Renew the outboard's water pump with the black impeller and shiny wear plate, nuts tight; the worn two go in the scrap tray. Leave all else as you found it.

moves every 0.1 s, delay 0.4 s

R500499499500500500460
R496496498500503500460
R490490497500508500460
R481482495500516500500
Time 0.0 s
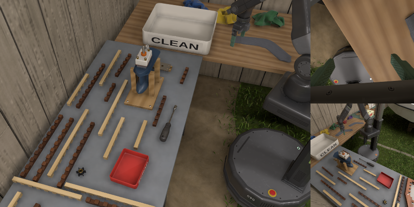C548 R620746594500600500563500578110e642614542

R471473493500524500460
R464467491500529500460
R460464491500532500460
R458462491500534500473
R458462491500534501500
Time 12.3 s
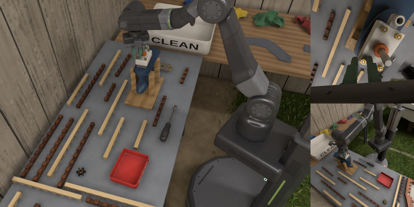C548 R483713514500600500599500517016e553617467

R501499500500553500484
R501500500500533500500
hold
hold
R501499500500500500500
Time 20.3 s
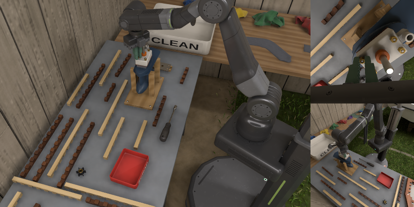C548 R484713514501600500562500578009e553617467

R498499499500443501500
R498499498499443501500
R498499498499443501500
R498499498499443501500
R499499497499443501500
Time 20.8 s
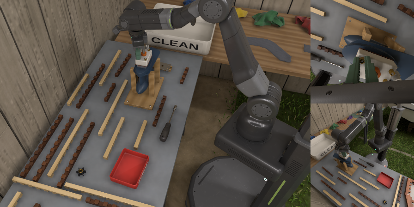C548 R484712515501600500460500592009e553617467

R499499497499443501500
R499499497499443501500
R500499497499443501500
R500499497499443500500
R500499497499447500510
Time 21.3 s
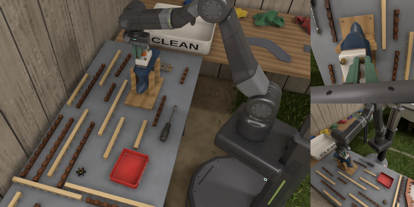C548 R483712515501600500400501507009e553617467

R501499497499467500507
hold
hold
hold
hold
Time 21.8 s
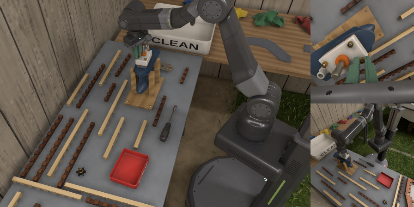C548 R483712515500600500442500419009e553617467

R500500500500504500500
R501500500500524500500
R501499500500546501500
R501499500500555501500
R501499500500556500500
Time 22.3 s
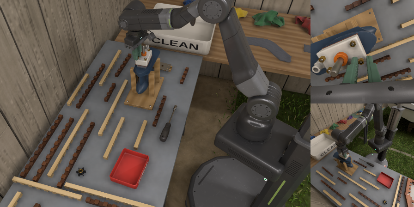C548 R483712514500600500445500416016e553617466

R501499500500557499500
R501499500500557500500
R501499499500557500500
R501499499500557500500
R501499500500557500500
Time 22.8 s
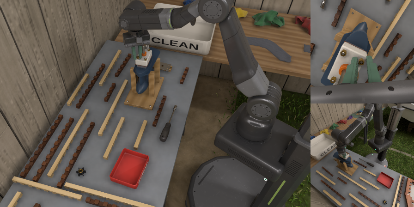C548 R483712515500600500400500492016e553617467

R501499500500557500500
R501499500500557500500
R501499500500556500500
R501500500500556500500
R501500499500557500500
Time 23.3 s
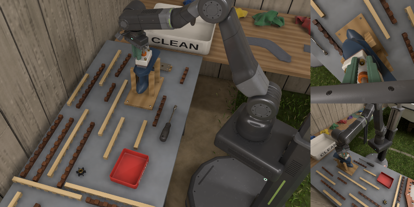C548 R483712515500600500447500585016e553617467

R501499499500557500500
R502499500500557500500
R502499500500557500500
R501499500500557500500
R501499500500557500500
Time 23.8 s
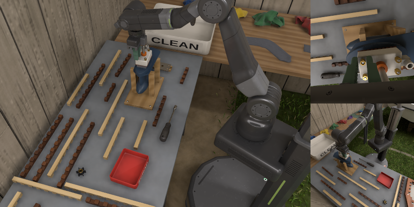C548 R483713514500600500550500586016e553617466

R501499500500557500500
R501499500500557500500
R501500499500556500500
R501500499500556500500
R501499500500553501484
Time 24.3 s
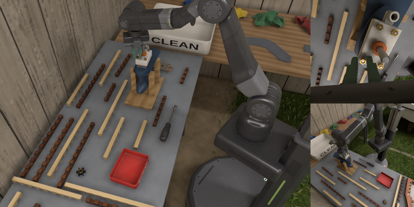C548 R483712515500600500600500495016e553617467

R501499500501533501500
R501499500500511500500
hold
R501499500500500500500
hold
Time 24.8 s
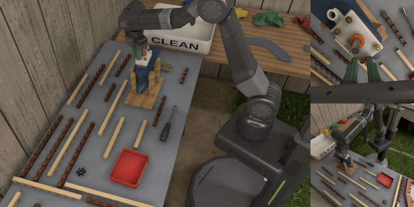C548 R483712514500600500554500416016e553617467

hold
hold
R501499499500476500500
R501499499500451500500
R501499500500444500500
R501499500500444500500
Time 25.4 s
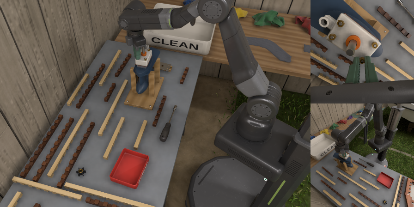C548 R483712515500600500545500411009e553617467

R501499500500443500500
R500499500500443500500
R500499500500443500500
R499499500500443501500
R499499500500443501500
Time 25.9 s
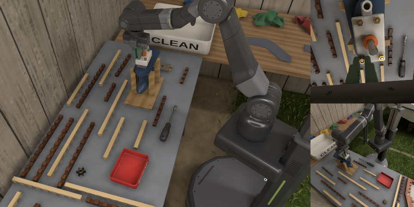C548 R483712514500600500598500480009e553617467

R499499500500443501500
R499499500500443501500
R498499500500443501500
R498499499500443500500
R498499499500444500500
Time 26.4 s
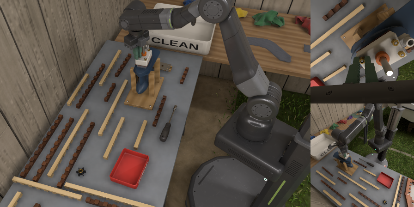C548 R484712514500600500563500578009e553617466

R498499499499444501500
R498499498499443501500
R498499498500443501500
R498499498500443501500
R499499497499443501500
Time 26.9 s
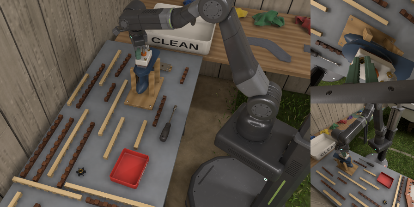C548 R484712515501600500450500587009e553617467

R499499497499443501500
R499499497499443501500
R500499497499443500500
R500499497499443500500
R500499497499447500510
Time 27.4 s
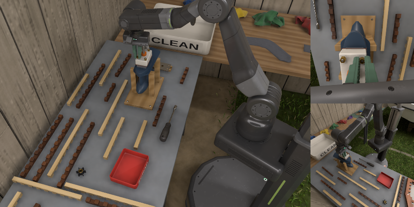C548 R483712515500600500400500496009e553617467

R501499497499467500507
hold
hold
R501499499500504500500
R500500500500524500500
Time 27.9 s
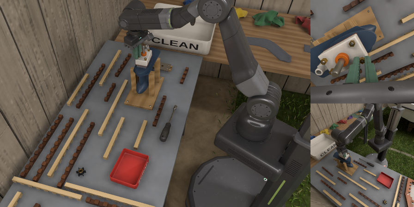C548 R483712515500600501442501419009e553617467

R501500500500546500500
R501499500500555501500
R501499500500557501500
R501499500500557500500
R501499500500557500500
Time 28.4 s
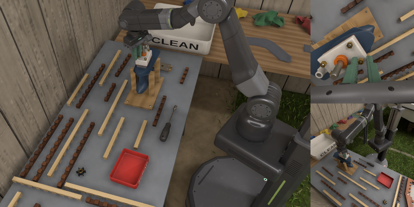C548 R483712514501600500419500441016e553617466

R501499500500557500500
R501499499500557500500
R501500499500557500500
R501499500500556500500
R501499500500556500500
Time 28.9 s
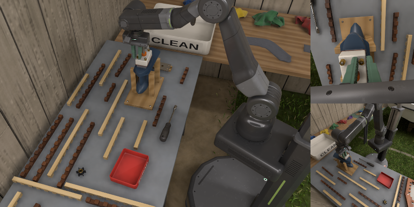C548 R483712515500600500411500545016e554617467

R501499500500557500500
R501500500500557500500
R502499500500557500500
R502499500500557500500
R501499499500557500500
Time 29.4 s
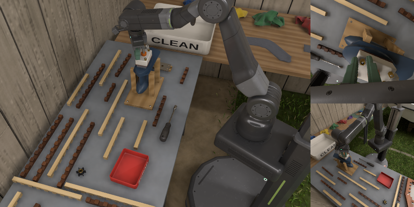C548 R483712514500600500498500600016e553617466

R501499499500557500500
R501499500500557500500
R501499500500557501500
R501500500500557501500
R501499500500556500500
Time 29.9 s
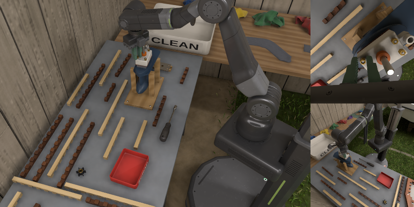C548 R483712514501600500588500548016e553617466

R501499500500556500500
R501499499500557500500
R501499499500553500484
R501499500500533500500
hold
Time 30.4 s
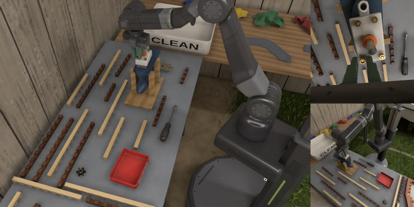C548 R483712515500600500583500444016e553617467

hold
R501500499500500500500
hold
hold
hold
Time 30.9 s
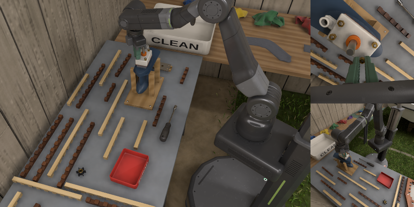C548 R483712515500600500545500411009e553617467

R501500499500475500500
R501500500500451500500
R501500500500444500500
R501500500500443500500
R500500500500442500500
R500500500500442500500
R500500500500443500500
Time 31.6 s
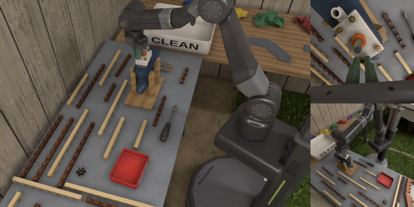C548 R483712514500600500574500433009e553617466

R500499500500443500500
R499499500500442501500
R499499500499442501500
R499500500500443500500
R498500500500443501500
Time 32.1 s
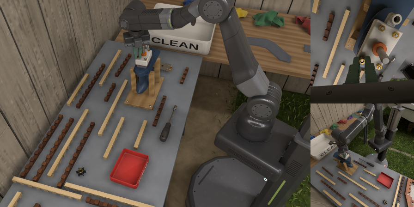C548 R483712514501600500589499545009e554617466

R498500499500442501500
R498500499500442501500
R498499499500443501500
R498499498500443501500
R498500498499442501500
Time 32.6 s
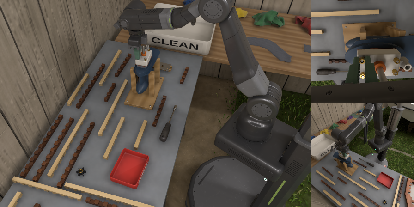C548 R484712515501600500500500600009e553617467

R499500498499442500500
R499500498500443501500
R499499497500443501500
R499499497499442500500
R500498497499446500500
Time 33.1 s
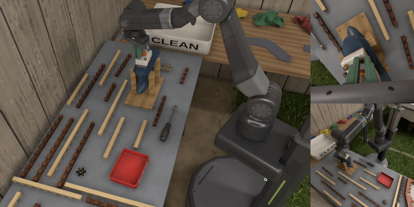C548 R483712515501600500410500545009e553617467

R500497498500467500500
R500496498500489501500
hold
hold
R501498498
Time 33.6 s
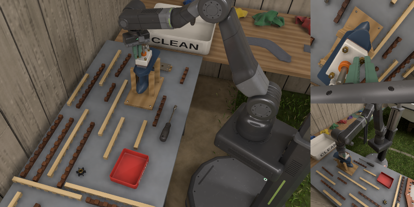C548 R483712515501600500413501451009e553617467

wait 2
R501496498
R501493498
R501489498
R501487499499502500500
R501487500499510500500
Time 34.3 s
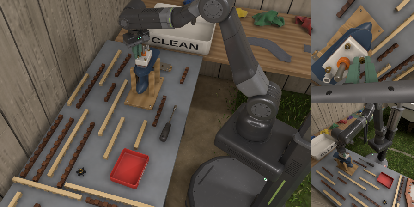C548 R483711515500600501418500443009e554616466

R503487500500520500500
R506486499500529500500
R510487497500537500500
R517492496500543499500
R524499495500546499500
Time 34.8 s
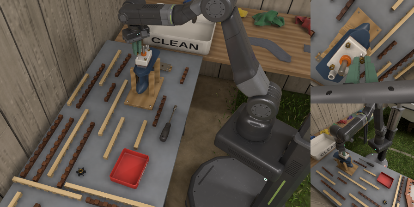C548 R483704514500600500410500457009e556615465

R528504494500548500500
R530507493500550500500
R530510493500551500500
R529512493500551500500
R528515493500550500500
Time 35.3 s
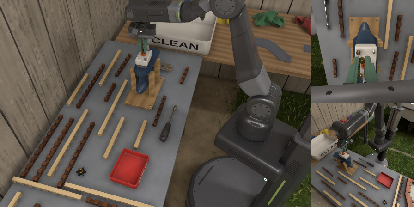C548 R493702512500600500407500536009e564610463

R526518493500550499500
R524520494500551499500
R523522495500551500500
R522523495500550500500
R520525495500550500500
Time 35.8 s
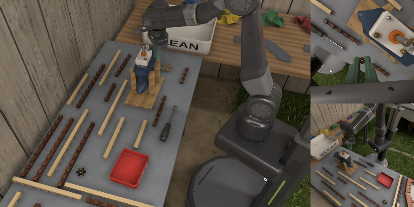C548 R507709509500600500468500595009e572606460

R518526496500550500500
R517526496500551500500
R517527495500551500500
R516528496500550500500
R514528497500550500500
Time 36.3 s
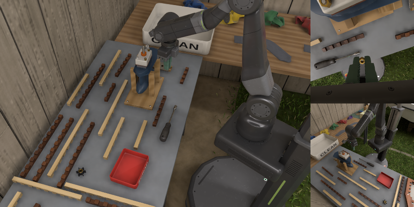C548 R519722506500600500560500580009e574605460

R512530497501547500500
R510543497501531500500
R507555498500513500500
R504555499500505500500
R502546499500503501500
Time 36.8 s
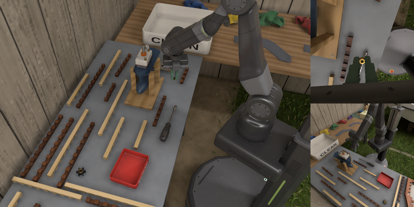C548 R528740505501600500599500488009e568609464

R501535499500502501500
R501527500
R501520500
R501514500
R501508500
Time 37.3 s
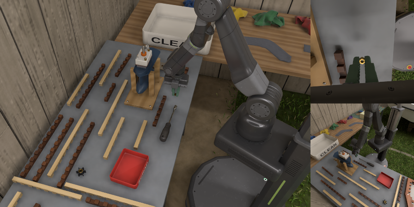C548 R529767504500600500596500473009e549623475

R501504500500500500515
R500501499
R500500499
hold
hold
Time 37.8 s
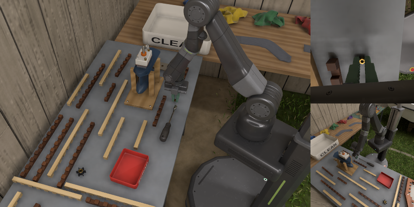C548 R530774504500600500596500473009e544628478

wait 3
R501496500
R501491500
R501486500
R501481500500500500492
R501474499
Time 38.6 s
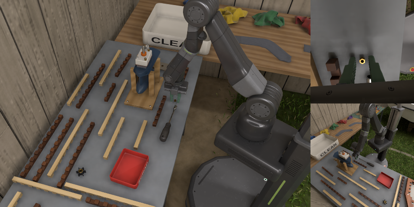C548 R529774504500600500596500473024e544628478

R500466499
R500454500
R499444501500501500500
R493440502500504500500
R486441503500507500500
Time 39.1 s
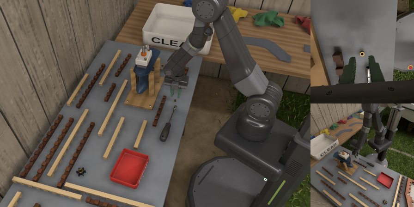C548 R530764504500600500596500473024e550622474

R478443504500511500500
R471446506500513499500
R466449508500514499500
R462452509500514500500
R458457509500514500500
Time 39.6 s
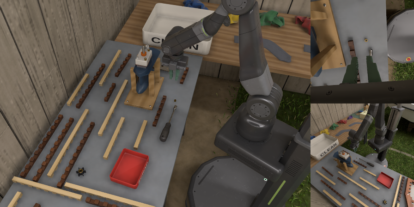C548 R525733505500600500594500466016e570607463

R457463509500513500500
R462473508500512501500
R471484507500510501500
R482502504500509500500
R491516502500507500500
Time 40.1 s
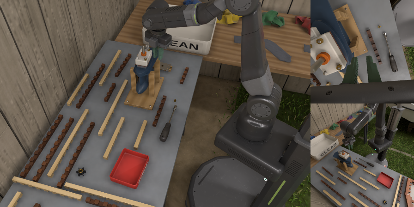C548 R502704510501600500580499440016e570607461

R497521501500504501500
R500519500
R501515499
R501512499500500500500
R501508500
